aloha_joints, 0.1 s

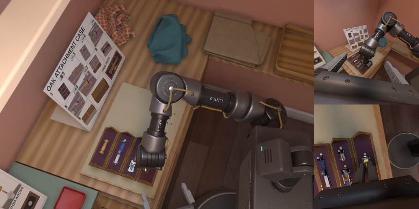R joints 112 2 -124 106 -69 18 107, 460 -130 41, -5 -29 -96, -99 17 0, 10. L joints 125 56 -76 144 -42 1 -44, 387 90 409, 42 -83 -37, -90 -42 -8, 110. Torso joints 632. Camera 381 379 1461, 6 -48 -88, -99 -15 2
[2.186, 0.970, -1.328, 2.510, -0.726, 0.013, -0.775, 1.00, 1.955, 0.031, -2.162, 1.853, -1.207, 0.321, 1.874, 0.09, 0.632]

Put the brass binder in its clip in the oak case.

[2.185, 0.970, -1.328, 2.509, -0.726, 0.013, -0.775, 1.00, 1.955, 0.025, -2.166, 1.852, -1.214, 0.323, 1.875, 0.00, 0.632]
